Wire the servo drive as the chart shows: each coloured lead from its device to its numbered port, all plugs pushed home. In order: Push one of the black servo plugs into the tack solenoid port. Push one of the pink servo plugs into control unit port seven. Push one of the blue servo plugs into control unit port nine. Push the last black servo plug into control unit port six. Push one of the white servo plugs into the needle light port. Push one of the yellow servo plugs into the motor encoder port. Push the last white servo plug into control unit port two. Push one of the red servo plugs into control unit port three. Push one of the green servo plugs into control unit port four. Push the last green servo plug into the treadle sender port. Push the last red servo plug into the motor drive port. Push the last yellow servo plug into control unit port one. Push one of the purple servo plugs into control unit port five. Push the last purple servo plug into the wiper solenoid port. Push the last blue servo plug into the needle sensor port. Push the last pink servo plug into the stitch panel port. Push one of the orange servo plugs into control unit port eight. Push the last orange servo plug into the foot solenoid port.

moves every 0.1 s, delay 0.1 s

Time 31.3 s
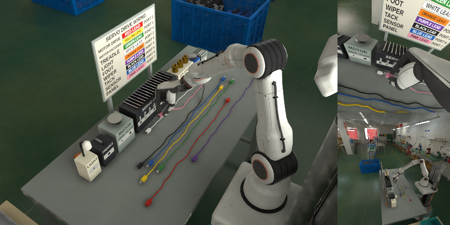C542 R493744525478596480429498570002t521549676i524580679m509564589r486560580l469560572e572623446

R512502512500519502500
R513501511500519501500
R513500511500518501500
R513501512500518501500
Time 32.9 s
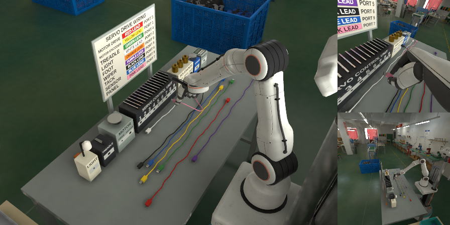C542 R513747551464592514536500593002t522549677i524580679m509564589r486561579l469560572e570622443

R502504514500515500500
R497504513500511500500
R496502508500506500500
hold
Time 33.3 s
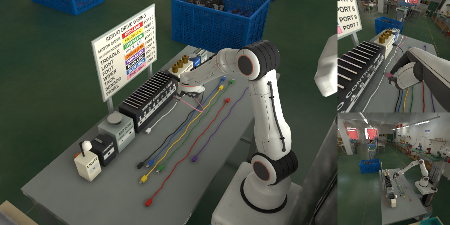C542 R514748557466592521554501584002t522549677i524580679m509564589r486561579l469560572e566625448

Rt504518494i502482493
Rt504512497i501488496m500500499
R501499500501500500500t504509498i501490497
Rt503509497i501490497
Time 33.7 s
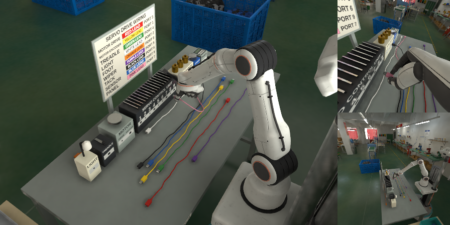C542 R514748557467592521554500584003t523548677i523580679m509564589r486561579l469560572e566625448

Rt501510497
R500500499
R497503502499500498500
R494506506498500496500
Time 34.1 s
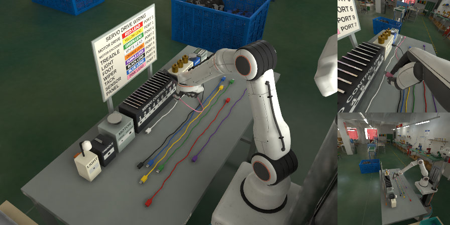C542 R514749557467592522554500584003t524548677i523580679m509564588r486561579l469560572e565626449

R490509509497500494500
R488512510496500493500
R486511510496500494500
R488508509497500497500t500512497i502488496m500500501
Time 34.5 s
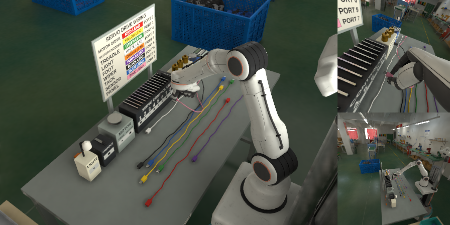C542 R509754561476596517555499584003t524548677i523580679m509564588r486561579l469560572e558631455

R493503506499500499500t500514496i502485495
Rt501516495i503483494
Rt501515495i503484494
Rt501509497i502490496
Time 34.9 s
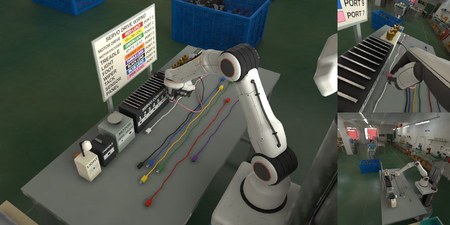C542 R507756563478596515555500584003t523548677i523580679m509564589r486561579l469560572e557633457

hold
R500499499i501490497
R498500499
R497500499
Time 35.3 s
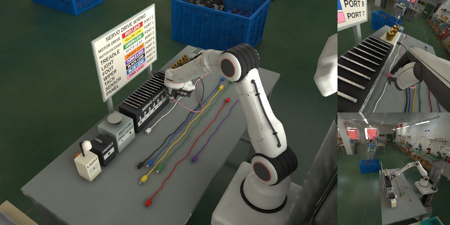C542 R507755563477596515555500584003t523548676i523580678m509564589r486561579l469560572e557633457

R496500500
R496499501
R496499502
R497499502
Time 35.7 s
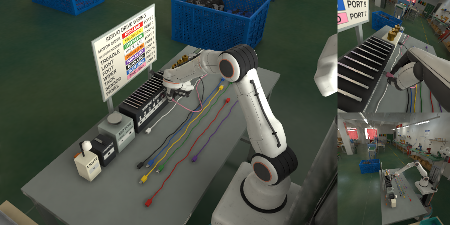C542 R504756564477596515555500584003t523548676i523580679m509564589r486561579l469560572e555634458

R498499501
Rt500511497i502488496
R499499500t501513496i503486495
Rt501515496i503484494
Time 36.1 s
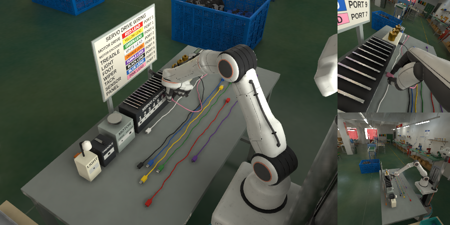C542 R504756564478596515555500584003t522548676i523580679m509564589r486561579l469560572e555635458

Rt501519495i503480493
R498498500500501499500t502526491i504473489
R497498500499502499500t503528490i505472488
R497498501499503499500i505471488
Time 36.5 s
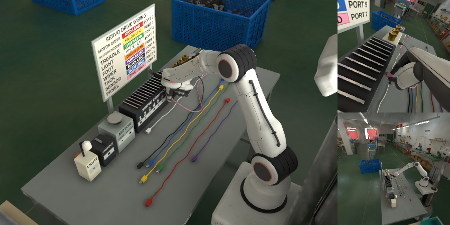C542 R504756565478596515555500583002t522549676i523580679m509564589r486561579l469560572e555635458

R496498501499503499500
R496499501
R495499500500501500500t502524491i495469485
R494498500
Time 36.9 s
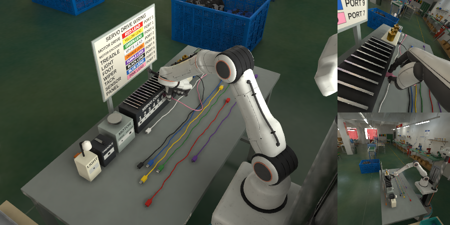C542 R504756565481597514560500580000t523551676i535580679m509564589r486561579l469560572e553637459

R494499500t505524491
R498500500t510526491i504471488
R498499500
R497500501
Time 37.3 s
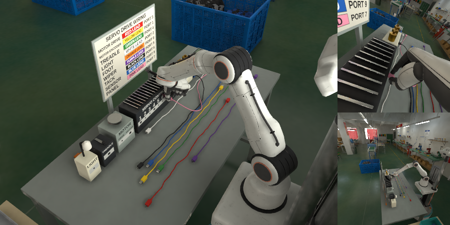C542 R502755566481597515560500580001t518550676i523580678m509564589r486561579l469560572e552637460

R496500501
R496500502
R496500502
R495500502t512527491
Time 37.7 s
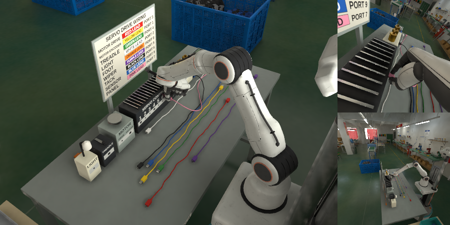C542 R502755566481597515560500580001t518550676i523581679m509564589r486561579l469560572e552637460

R495500503
R496500502
hold
hold
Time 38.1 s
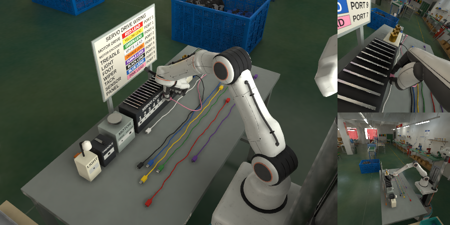C542 R501755566481597514560500580001t518550676i523581679m509564589r486561579l469560572e552638460

R496500501501499501500t513527490
R496500502501498501500
R495500503
R495500503500498500500
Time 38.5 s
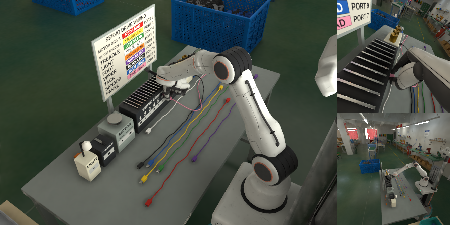C542 R501755567480597515559500581001t518550676i523581679m509564589r486561579l469560572e552638460

R494500503
hold
Rt506526490
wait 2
R497499500t504513496i503485495
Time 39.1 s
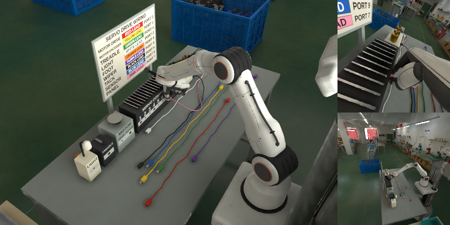C542 R501755567481597514558500581001t517550675i523581679m509564589r486561579l469560572e552638460

R500499498t501500500i501500500
Rt501499500i500501500
R500499499t500498500
R501494499t500498500i499501499
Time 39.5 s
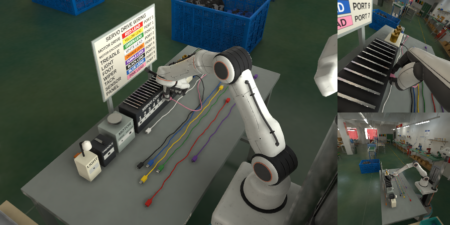C542 R500755567480597514558500582004t517549676i523584679m509564589r486561579l469560572e552637460

R502488498t501497500i500501499
R502479493500497500500t502492501i499509499m500497504r500500504l501498504
R501473487501494499500t503487501i499515500m500499505r500498505l500498504
R498478478501489498500t503488501i499514500m500499511r500497510l501497508
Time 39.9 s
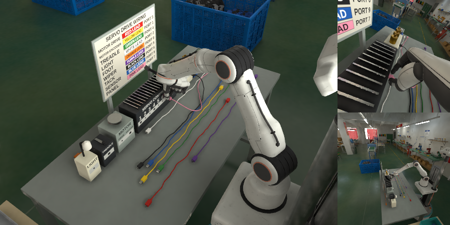C542 R501751565480597514556500583008t518545676i522586678m509563590r486561580l469559573e554635458

R495488470501484497500t502493500m499501507l500499505
R494496466502482497500i500502500m499500504r500500505l501500505
R494499467502482498500m500500503r500500503l500500502
R494501467501482499500m500500503r500500503l500500502
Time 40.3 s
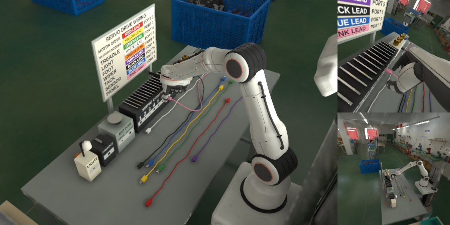C542 R499745552481597513534494594026t521534676i522600678m509563599r486558590l469557581e561626446

R494501466500481499500m500500503l500500502
R494501466500481500500m500500503r500499502l501500502
R494501466500481500500m500500503
R494501465499481500500l501499501
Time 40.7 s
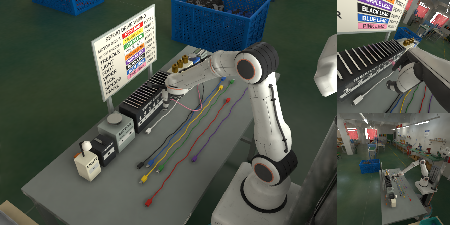C542 R496745539480598509510492599026t521534676i522600678m509562603r486557593l469557583e565622440

R493501465499481501500m500500502
R493502466499481501500l500499501
R493502466498482501500
R493502465498481501500
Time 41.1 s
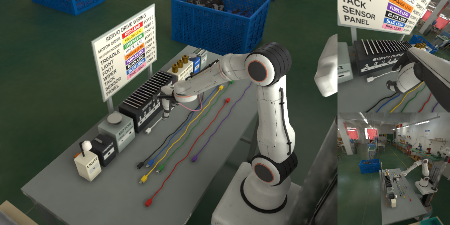C542 R492746522478598503478492597025t521534676i522600678m509562605r486557594l470555584e572619432

R493502466498481501500
R493502465498481501500
R493502466497481501500
R493503467497482501500
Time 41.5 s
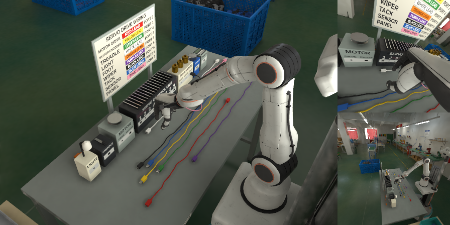C542 R489746506479598495451494587025t521534676i522600678m509562606r486557594l469555585e576617427

R493503468497482501500
R493502468497481500500
R493502468496481500500
R492503468496481500500
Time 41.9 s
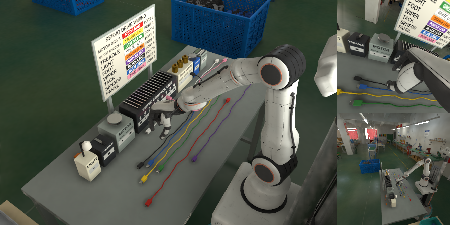C542 R487747493481597487431496573025t521534676i522600678m509562606r486557594l469555585e577617426

R492505470496482500500
R493513475497484500500
R494521481497487500500
R496522488498492500500
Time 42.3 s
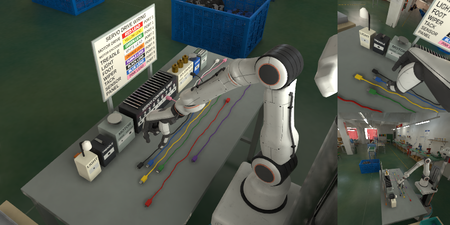C542 R484751479487597479415500552025t521534676i522600678m509562606r486557594l469555585e575617428

R498517496
R500509500
R501503501
hold
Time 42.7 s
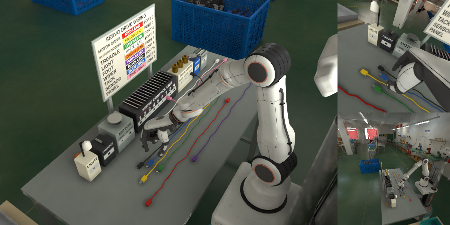C542 R483759476489597477411501546025t521534676i522600678m509562606r486557594l469555585e570619433

R501499500
R500500499t500502500i499496499
R499503496500501500500t500508500i499494499
R498507493500502500500t500504500i500495500
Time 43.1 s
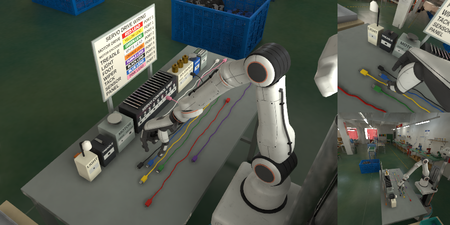C542 R483759475489597477411501546024t521535676i521598678m509562606r486557594l469555585e569619433

R497510492500503500500t500504500i500496500
R497511492500503500500t500503500i500496500
R498511493500503501500i500495500
R499510494500503501500t500499500i500499500
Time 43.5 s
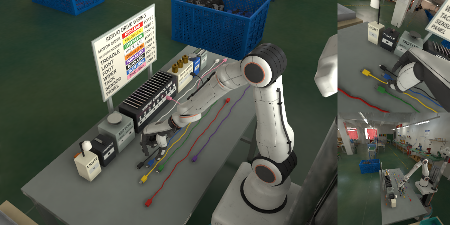C542 R481763472488597477413501549016t521540676i521593678m509562606r486557594l469555585e567620434

R500510497t501504499i501495499m500500499r500501499l501500499
R501510499t500501500i500499500m499500500r500501500l501500500
R501508500t500504499i500496499m500500499
R501506500t501510497i501490497m500500496r500500497l500501497
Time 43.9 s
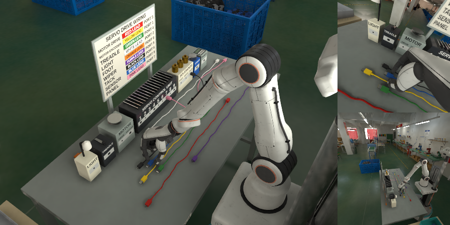C542 R481768471487596477414501551011t522543676i522589677m509562605r486557593l470555584e564621435

R501504500t501518495i502482494m500500495r500500496l501500496
Rt501515496i502486496m500500495r500500496l501501496
Rt500509498i501492498m500500495r500500496l501501496
Rt500508498i501493498m500500496r500500496
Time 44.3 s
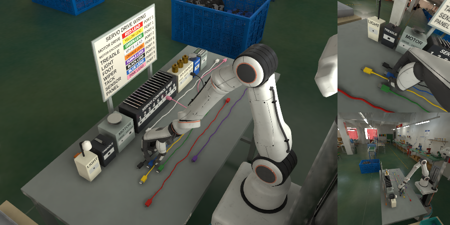C542 R481769471487596477414501552001t523549674i523582676m509562600r486557589l470556580e563622436

Rt500510498i501492498m500500496r500501496l500501497
R500500500t500514496i502487496m500500496r499501496l500501497
R499500500t500515496m500500496r499501496l500501497
R499501500t501516495i503485495m500500496r499501496l500501497
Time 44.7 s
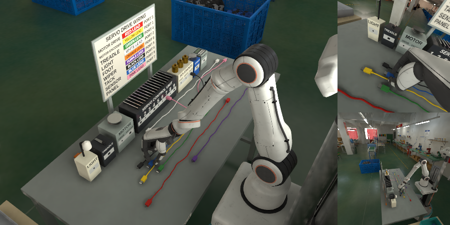C542 R481769471487596477414501552001t523549675i523582676m509562595r486558585l470558577e563622436

Rm500501496r500501497l500501497
R500502500r500502497
Rm500501498
hold
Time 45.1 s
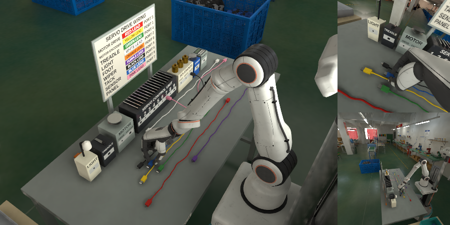C542 R481769471487596477414501552002t523549675i524581676m509564590r486560580l469559573e563622436

Rr499502499
R500501500
R500500500
R500499500
R498493502
R497486506500501500500
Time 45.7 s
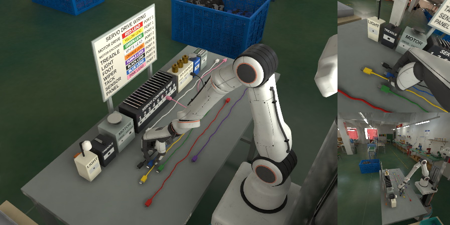C542 R481769471487596477414501552002t522549675i524581676m509564590r485561580l469559572e563622436

R497480511500503500500
R498478516500505500500
R502480527501510500500
R506483538502516499500
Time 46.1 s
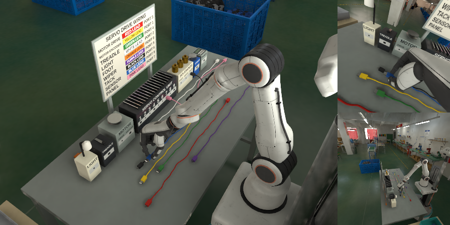C542 R479761477486596478418501557001t522550675i524581677m509564590r485561580l469559572e568620433

R509488542502518499500
R511492542502518499500
R512493544503518499500
R512493544503518499500
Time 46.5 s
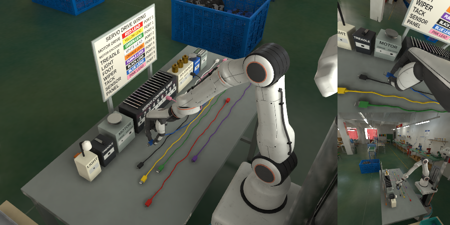C542 R482756493482597484433500575001t522550675i524581677m509564590r485561580l469559572e569620433

R512492545502519499500
R512491545502518499500
R512490544502518500500
R513491544502518500500
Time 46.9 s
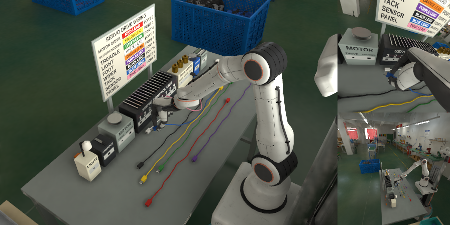C542 R487754513479597491456498590001t522550675i524581677m509564590r485561580l469559572e568621437

R515491544502519499500
R518492542501519499500
R521493540501519499500
R523495538501519499500
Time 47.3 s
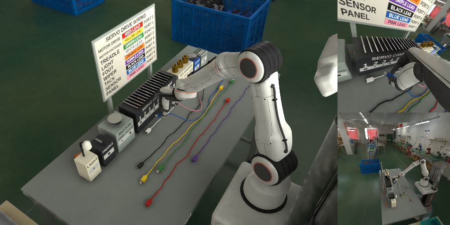C542 R494751535477597499486498599001t522550675i524581677m509564590r485561580l469559572e567623443

R523496535501518500500
R524496535501518500500
R525496535500518500500
R524496536500519500500
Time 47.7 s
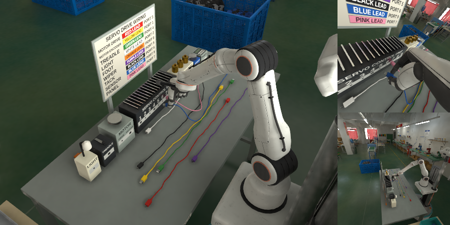C542 R504750551477597505514498599001t522550675i524581677m509564590r485561580l469559572e565626449

R524497535501519500500
R524499535501518500500
R522502536500518501500
R517507536500517502500
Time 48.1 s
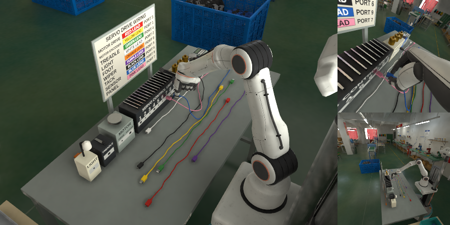C542 R514749568477597510540500592001t522550675i524581677m509564590r485561580l469559572e564630457

R507514528501512501500
R498518519501507500500
R496513509
hold
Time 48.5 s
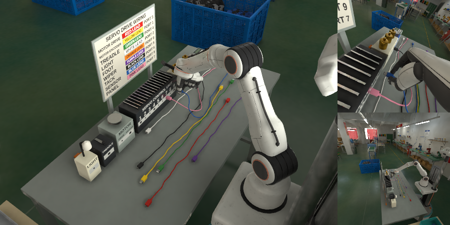C542 R516755579477596513554501584001t522550675i524581677m509564590r485561580l469559572e560637465

hold
hold
R500500499501500500500
hold
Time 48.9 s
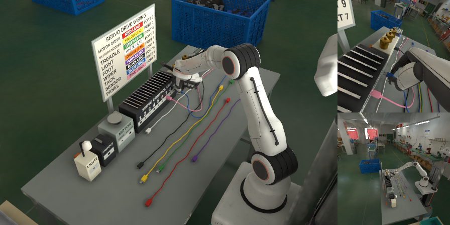C542 R516755579477596514554500584001t522550675i524581677m509564590r485561580l469559572e560637465

R500500500
R499500501
R498500502
R497500502
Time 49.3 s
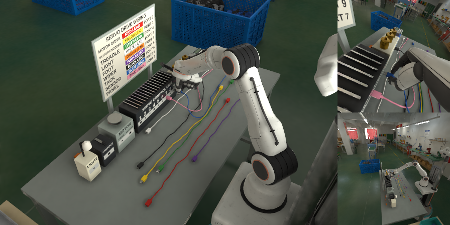C542 R516756580477596515554500584001t522550675i524581677m509564590r485561580l469559572e559638466

R496499502
R496499502
R497498501
hold
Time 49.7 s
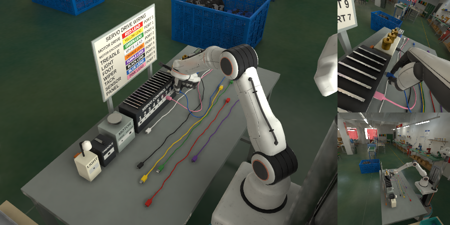C542 R514756581478596515554500584001t522550675i524581677m509564590r485561580l469559572e558639466

R499499500500500500500
hold
hold
R498499499500504500500
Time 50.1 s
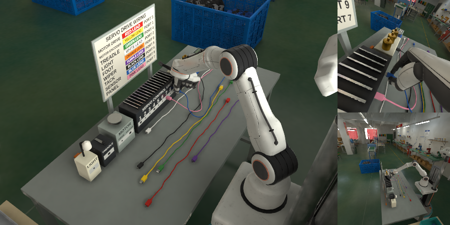C542 R514756581478596515555500584001t521550675i524581677m509564590r485561580l469559572e558639467

R497499498500508500500t504522493i503479492
R496499498500510500500t504523492i503478491
R496499499500510500500i503477491
R496500499501506500500t504523492
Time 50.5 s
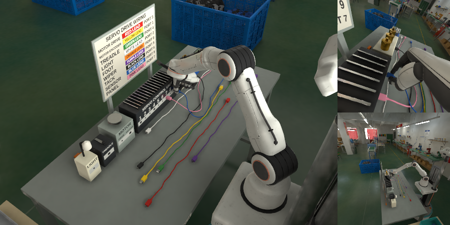C542 R513756581479596517564500577001t521551675i523582677m509564589r485561580l469559572e555641467

R497500500501503500500
R498500501
R497499502
R497499502
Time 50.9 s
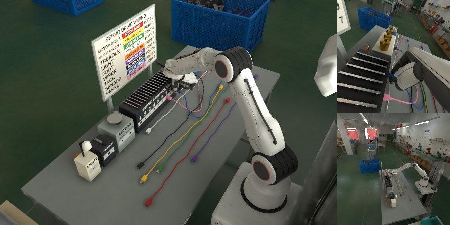C542 R513756581480596518568500574000t520551675i523582677m509564589r485561580l469559572e554642467

R496499502
R496500502
R495500502
R495499503
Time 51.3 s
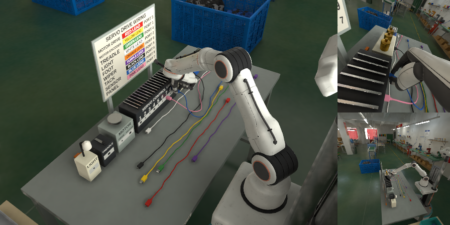C542 R512756581480596518568500574000t519551675i523582677m509564589r485561580l469559572e554642468

R494499503t508522492
R495500502
R496500502
hold
